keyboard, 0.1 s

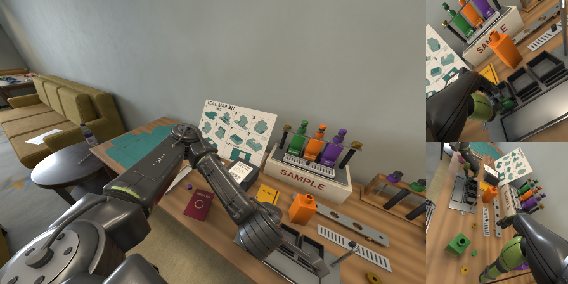R 537 302 -1, 0 100 0, -47 0 88, 96, tips 15 -12 123, 23 106 124, 6 106 125, -10 40 66, -21 39 60. L 170 482 212, 4 100 6, -58 7 -81, 0, tips 15 -39 124, 24 -53 125, 6 -53 125, -10 -42 56, -22 -41 51. Base. Head 34 35. Camera 543, 0 57 82, 100 0 0

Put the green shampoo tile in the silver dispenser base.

L> f2
